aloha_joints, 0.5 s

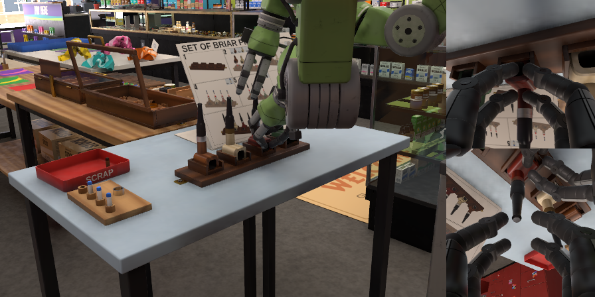R joints -11 -18 52 80 150 120 18, 502 -67 172, 24 24 -94, -71 70 0, 25, tips 18 -21 146, 18 20 147, -18 20 147, -18 -20 147. L joints -45 -13 13 95 142 69 100, 448 -74 61, 60 -22 -76, 35 94 0, 3, tips 18 9 146, 18 -10 146, -18 -10 146, -18 10 146. Torso joints 830. Base. Camera -317 713 401, 72 -61 -32, -66 -75 -3
[-0.790, -0.225, 0.223, 1.657, 2.484, 1.207, 1.754, 0.02, 0.018, 0.009, 0.146, 0.018, -0.010, 0.146, -0.018, -0.010, 0.146, -0.018, 0.010, 0.146, -0.193, -0.308, 0.903, 1.400, 2.616, 2.100, 0.308, 0.20, 0.018, -0.021, 0.146, 0.018, 0.020, 0.147, -0.018, 0.020, 0.147, -0.018, -0.020, 0.147, 0.830, 0.000, 0.000, 0.000]

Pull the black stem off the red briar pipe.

[-0.786, -0.211, 0.205, 1.626, 2.495, 1.166, 1.775, 0.05, 0.018, 0.012, 0.148, 0.018, -0.010, 0.147, -0.018, -0.011, 0.146, -0.018, 0.011, 0.146, -0.182, -0.298, 0.833, 1.392, 2.675, 2.000, 0.351, 0.20, 0.018, -0.021, 0.146, 0.018, 0.020, 0.147, -0.018, 0.020, 0.147, -0.018, -0.020, 0.147, 0.830, 0.000, 0.000, 0.000]
